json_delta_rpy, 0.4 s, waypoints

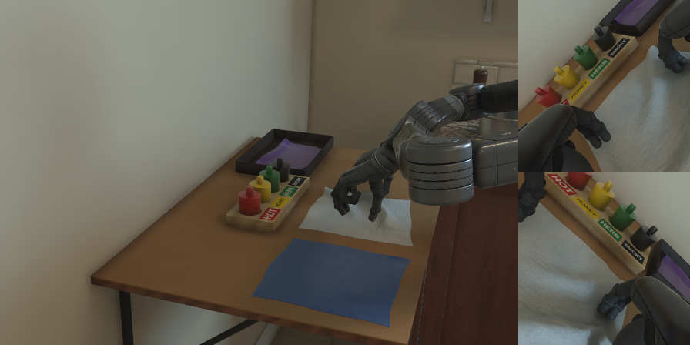R 459 -49 915, 1 0 -100, 98 20 1, 42, tips 16 23 123, 23 80 126, 6 80 124, -10 40 63, -21 39 57. L 442 137 948, 0 0 -100, -98 20 0, 50, tips 15 -14 124, 23 -79 125, 6 -79 125, -10 -40 66, -21 -39 59. Base. Camera 145 1395 1531, 37 -86 -36, -92 -40 1

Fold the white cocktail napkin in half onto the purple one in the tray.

{"right": {"position": {"x": 0.6, "y": -0.2, "z": -1.3}, "rotation": {"roll": 0.0, "pitch": -0.1, "yaw": 0.0}, "grip": 0.52, "thumb": {"thumb_x": -0.8, "thumb_y": -10.0, "thumb_z": 0.5}, "index": {"index_x": 0.2, "index_y": 2.1, "index_z": -0.5}, "middle": {"middle_x": 0.0, "middle_y": 2.6, "middle_z": 0.6}, "ring": {"ring_x": 0.0, "ring_y": 0.1, "ring_z": 0.6}, "little": {"little_x": -0.2, "little_y": 0.5, "little_z": 1.0}}, "left": {"position": {"x": 0.4, "y": 0.0, "z": -0.2}, "rotation": {"roll": 0.1, "pitch": 0.0, "yaw": 0.0}, "thumb": {"thumb_x": 0.2, "thumb_y": -0.6, "thumb_z": 0.1}, "index": {"index_x": 0.0, "index_y": -0.2, "index_z": 0.0}, "middle": {"middle_x": 0.0, "middle_y": -0.2, "middle_z": 0.0}, "ring": {"ring_x": 0.0, "ring_y": 0.0, "ring_z": 0.1}, "little": {"little_x": 0.3, "little_y": -0.2, "little_z": 0.3}}, "base": {"forward": 0.0, "left": 0.1, "turn_left": 0.0}}
